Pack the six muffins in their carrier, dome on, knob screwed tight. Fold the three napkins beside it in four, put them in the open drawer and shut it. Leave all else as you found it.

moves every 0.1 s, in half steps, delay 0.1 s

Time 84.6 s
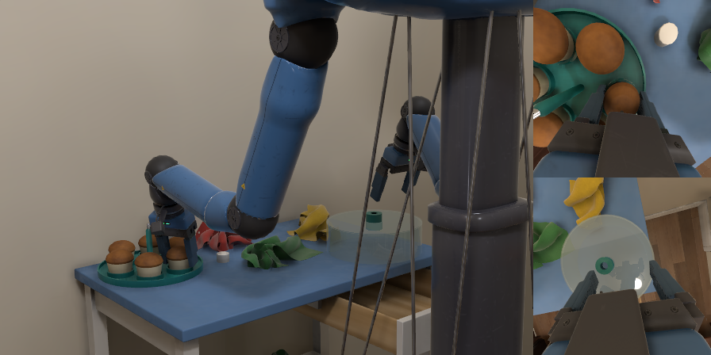C512 R576618727478592533583500556094e607607643 L449646688510596524592501462072e494599612

hold
hold
R500494500 L500494500
R500482500e500482500 L500482500e498482501
R500466500e502464499 L500466500e498464501
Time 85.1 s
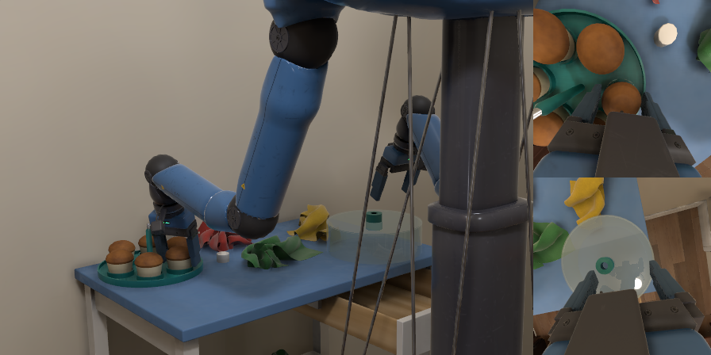C512 R576616727478592533583500556094e607605643 L449644688510597524592500462072e494597613

R502454499e500456500 L500454500e498456501
R502452499e500458503 L502452499e498458501
R500456500e498458501 L500456500e498458501
R500470500e500460494 L500468500e500460500
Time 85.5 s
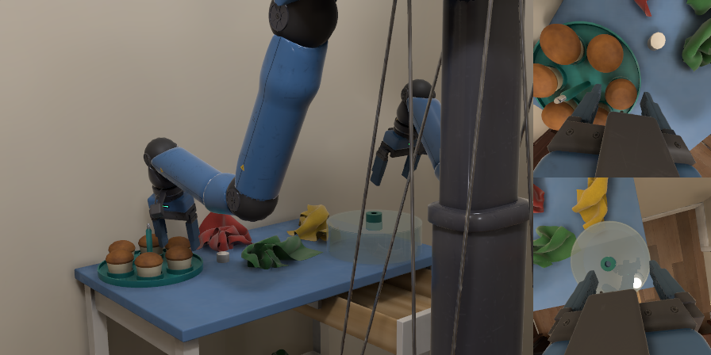C512 R576607727478592533583500556094e607598643 L449635688510596524592501462072e494590613

R500486500e502478493 Le500478500
L500498500
hold
hold
